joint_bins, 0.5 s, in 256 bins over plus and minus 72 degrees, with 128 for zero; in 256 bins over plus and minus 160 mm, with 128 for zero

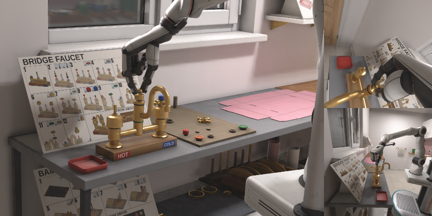R joints -26 9 101 19 51 -69, 540 349 196, -1 1 -100, 45 89 0, 0, tips 8 55 176, 35 78 178, 8 64 99, -14 59 88, -31 58 79. Torso joints 407. Base. Camera -927 921 559, 88 -39 -26, -39 -92 4

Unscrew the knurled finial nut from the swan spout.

128 128 128 128 128 128 18 137 119 128 120 136 128 128 128 128 128 128 128 128 128 128 128 128 128 128
